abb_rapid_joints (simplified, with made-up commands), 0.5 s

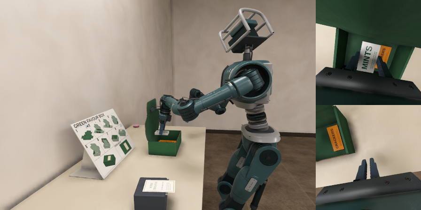R joints 18 35 -29 130 33 -110 45, 382 -199 920, 28 0 -96, 1 -100 0, 10. L joints 63 12 -73 79 53 -90 63, 522 20 899, 19 1 -98, 2 -100 0, 49. Torso joints 444. Base. Camera 236 1190 1266, 25 -95 -16, -97 -25 -4
T_ROB_R: MoveAbsJ [18.1,34.7,-28.8,130.2,33.4,-110.0,45.2], v10, fine, tool0;
T_ROB_R: g_MoveTo 10.2;
T_ROB_L: MoveAbsJ [63.2,12.1,-73.0,79.3,52.6,-90.1,62.6], v10, fine, tool0;
T_ROB_L: g_MoveTo 48.9;
Set_torso [444.4];
Set_base [0.0,0.0,0.0];

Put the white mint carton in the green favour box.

T_ROB_L: MoveAbsJ [57.2,8.6,-75.6,67.2,47.6,-79.3,58.2], v200, fine, tool0;
T_ROB_L: g_MoveTo 45.6;
Set_base [-0.1,-0.2,0.0];
